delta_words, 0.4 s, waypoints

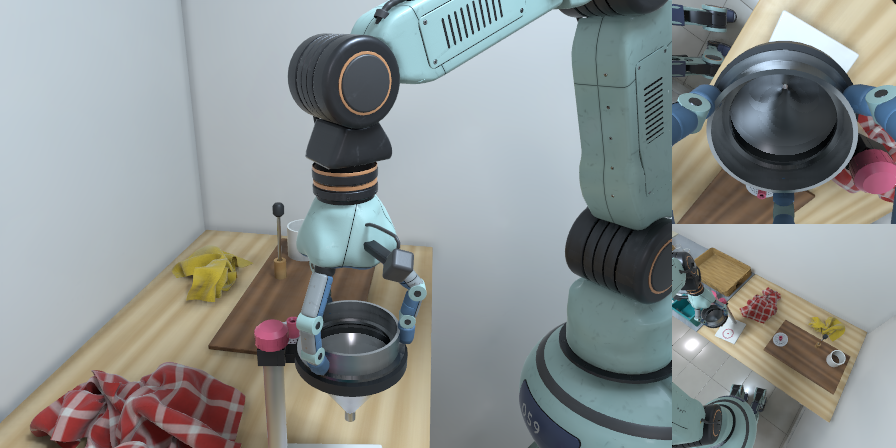R 14 302 443, 3 100 0, -100 3 5, 93, tips 0 -56 147, 47 26 147, -46 27 146. Base. Camera 535, 0 38 92, 100 0 0

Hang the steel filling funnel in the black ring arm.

R right 1 down 2 near 1 tipaway 0 close 14t500503500i494497500m506497500 B500500500
